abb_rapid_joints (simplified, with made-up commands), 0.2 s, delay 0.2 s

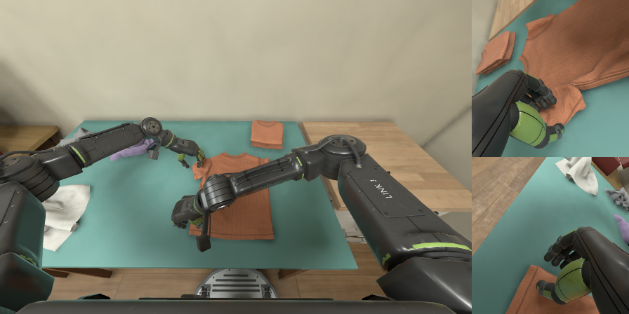R joints 79 8 -103 113 56 -48 30, 277 145 847, 0 0 -100, 8 100 0, 31, tips 15 24 125, 21 70 125, 4 70 125, -12 70 122, -28 72 109. L joints 76 46 -89 79 114 -56 -58, 523 185 847, -1 0 -100, -18 98 0, 31, tips 15 -23 124, 21 -70 125, 4 -70 125, -13 -70 122, -28 -72 109. Torso joints 400. Base. Head 0 48. Camera 102 2 1367, 67 0 -74, 0 -100 0
T_ROB_R: MoveAbsJ [78.6,7.8,-102.5,112.9,56.1,-48.3,30.2], v10, fine, tool0;
T_ROB_R: g_MoveTo 31.1;
T_ROB_R: Set_thumb [15.1,23.7,124.6];
T_ROB_R: Set_index [21.0,69.7,125.4];
T_ROB_R: Set_middle [4.1,69.8,125.4];
T_ROB_R: Set_ring [-12.4,69.8,121.5];
T_ROB_R: Set_little [-27.5,72.2,109.0];
T_ROB_L: MoveAbsJ [76.2,45.8,-89.3,79.0,113.7,-56.0,-58.1], v10, fine, tool0;
T_ROB_L: g_MoveTo 31.4;
T_ROB_L: Set_thumb [14.9,-23.5,124.3];
T_ROB_L: Set_index [21.1,-69.6,125.3];
T_ROB_L: Set_middle [3.8,-70.2,125.3];
T_ROB_L: Set_ring [-12.5,-70.1,121.6];
T_ROB_L: Set_little [-27.6,-72.1,108.9];
Set_torso [399.9];
Set_base [0.0,0.0,0.0];
Set_head [0.1,47.9];

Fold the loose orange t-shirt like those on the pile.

T_ROB_R: MoveAbsJ [78.5,7.9,-102.7,112.7,56.0,-48.2,30.0], v10, fine, tool0;
T_ROB_R: Set_thumb [15.0,23.4,124.4];
T_ROB_R: Set_index [21.1,69.6,125.5];
T_ROB_R: Set_middle [3.8,69.8,125.3];
T_ROB_R: Set_ring [-12.4,69.7,122.0];
T_ROB_R: Set_little [-27.3,71.9,108.8];
T_ROB_L: MoveAbsJ [76.1,45.8,-89.3,79.0,113.7,-55.9,-58.2], v10, fine, tool0;
T_ROB_L: g_MoveTo 31.3;
T_ROB_L: Set_thumb [14.6,-23.0,124.2];
T_ROB_L: Set_index [20.9,-70.0,125.3];
T_ROB_L: Set_middle [3.8,-70.9,125.3];
T_ROB_L: Set_ring [-12.3,-69.5,121.6];
T_ROB_L: Set_little [-27.6,-72.2,108.9];
Set_base [0.1,0.0,0.0];
Set_head [0.3,47.9];
